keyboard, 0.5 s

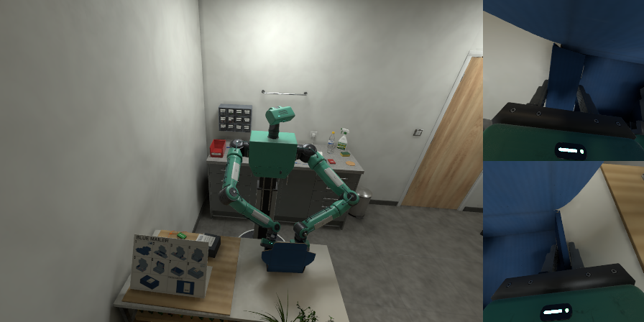R 185 1215 911, -23 70 -68, -97 -23 9, 23. L 384 1196 919, 4 99 -16, -100 5 5, 55. Base. Camera 2122, 1 49 87, 100 -2 0

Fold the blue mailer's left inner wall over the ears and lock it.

R> x3 L> d4 f3 s16 k23 e3 l6 x23
